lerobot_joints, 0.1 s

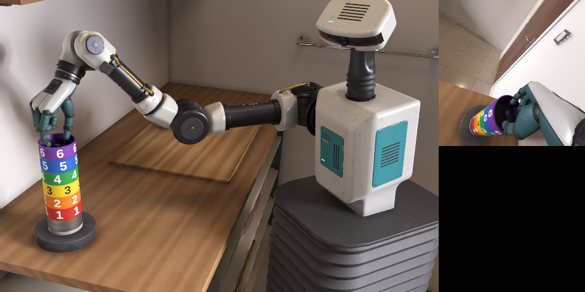R joints 88 11 57 25 -105 -28, 690 -274 1075, 1 -1 -100, 86 51 0, 24, tips 14 20 124, 14 74 125, 6 44 74, -10 41 66, -22 39 59. Torso joints 227. Base. Camera 823 805 1543, -42 -81 -42, -89 44 4
{"j1.pos": 88.3, "j2.pos": 10.7, "j3.pos": 56.8, "j4.pos": 25.3, "j5.pos": -105.1, "j6.pos": -27.6, "grip.pos": 25, "thumb_x.pos": 13.6, "thumb_y.pos": 19.7, "thumb_z.pos": 124.1, "index_x.pos": 14.3, "index_y.pos": 73.7, "index_z.pos": 124.9, "middle_x.pos": 6.5, "middle_y.pos": 43.6, "middle_z.pos": 73.9, "ring_x.pos": -10.0, "ring_y.pos": 40.5, "ring_z.pos": 65.7, "little_x.pos": -21.7, "little_y.pos": 38.7, "little_z.pos": 59.2, "t1.pos": 227.0, "forward.pos": 0.0, "left.pos": 0.0, "turn_left.pos": 0.0}

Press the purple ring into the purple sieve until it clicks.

{"j1.pos": 86.7, "j2.pos": 10.6, "j3.pos": 55.9, "j4.pos": 24.9, "j5.pos": -104.8, "j6.pos": -27.8, "grip.pos": 23, "thumb_x.pos": 15.6, "thumb_y.pos": 21.4, "thumb_z.pos": 124.2, "index_x.pos": 15.6, "index_y.pos": 73.3, "index_z.pos": 125.8, "middle_x.pos": 6.4, "middle_y.pos": 43.7, "middle_z.pos": 73.6, "ring_x.pos": -10.0, "ring_y.pos": 40.5, "ring_z.pos": 64.7, "little_x.pos": -20.6, "little_y.pos": 38.7, "little_z.pos": 58.2, "t1.pos": 225.7, "forward.pos": 0.0, "left.pos": 0.0, "turn_left.pos": 0.0}
